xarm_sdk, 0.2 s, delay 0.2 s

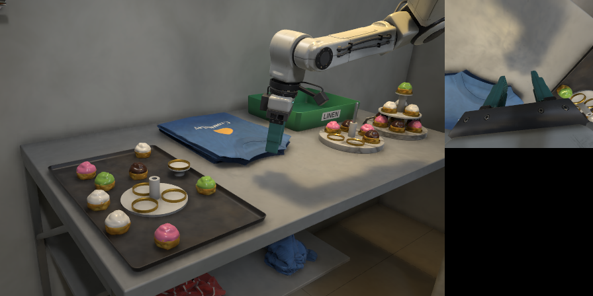R 629 -53 91, 7 2 -100, -38 92 -1, 51. Base. Camera 196 719 410, 57 -74 -36, -78 -62 5
arm.set_servo_cartesian([629.5, -53.2, 91.0, -179.7, 4.1, -157.6])
arm.set_gripper_position(461)
base.move(0.0, 0.0, 0.0)

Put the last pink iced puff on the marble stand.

arm.set_servo_cartesian([625.8, 72.0, 87.7, -179.9, 2.7, -157.0])
base.move(0.1, -0.2, 0.0)
